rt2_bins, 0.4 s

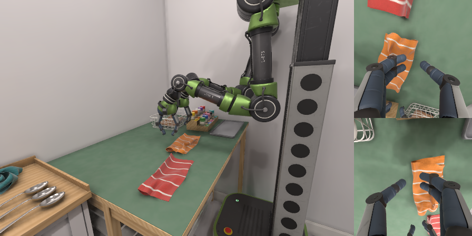R 438 116 874, -2 0 -100, -100 -10 2, 28, tips 0 -23 145, 12 22 146, -12 22 147. L 417 293 872, -2 0 -100, 93 36 -2, 28, tips 0 23 146, 12 -22 147, -12 -22 147. Base. Camera -1 914 1127, 49 -83 -25, -86 -50 -4

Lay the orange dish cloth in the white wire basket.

0 120 131 112 128 128 128 198 128 128 128 128 128 128 128 128 128 120 131 112 128 128 128 197 128 128 128 128 128 128 128 128 128 128 128 128
